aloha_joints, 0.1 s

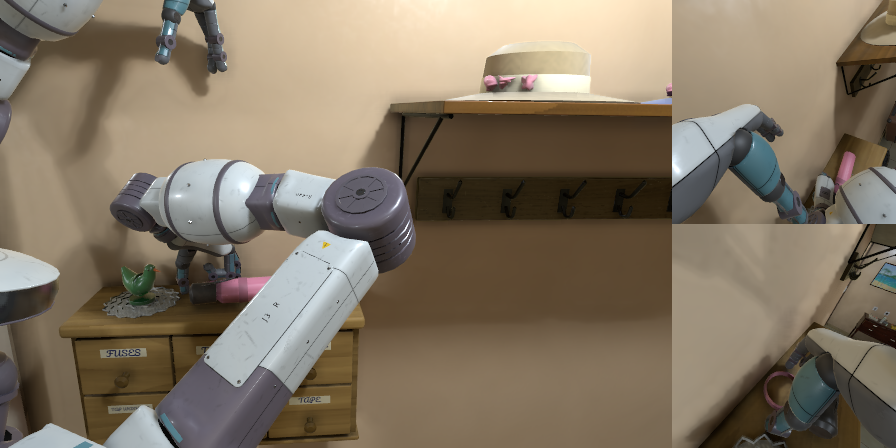R joints 146 23 -93 118 90 -103 140, 559 50 21, 20 19 -96, 71 -71 1, 58, tips 22 4 154, 21 111 154, 9 55 93. L joints 168 17 -79 62 102 -115 50, 507 14 480, 0 0 -100, -100 0 0, 119, tips 21 14 152, 30 -130 154, 6 -130 154. Torso joints 512. Camera -143 -551 394, 89 38 -26, 40 -92 1
[2.926, 0.290, -1.377, 1.074, 1.772, -2.006, 0.865, 1.00, 0.021, 0.014, 0.152, 0.030, -0.130, 0.154, 0.006, -0.130, 0.154, 2.549, 0.403, -1.625, 2.060, 1.571, -1.802, 2.438, 0.49, 0.022, 0.004, 0.154, 0.021, 0.111, 0.154, 0.009, 0.055, 0.093, 0.512]

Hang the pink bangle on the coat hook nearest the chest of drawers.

[2.926, 0.290, -1.377, 1.072, 1.772, -2.006, 0.863, 1.00, 0.021, 0.013, 0.152, 0.030, -0.130, 0.154, 0.006, -0.130, 0.154, 2.548, 0.400, -1.629, 2.061, 1.567, -1.802, 2.441, 0.49, 0.021, 0.004, 0.154, 0.021, 0.111, 0.155, 0.009, 0.055, 0.093, 0.511]
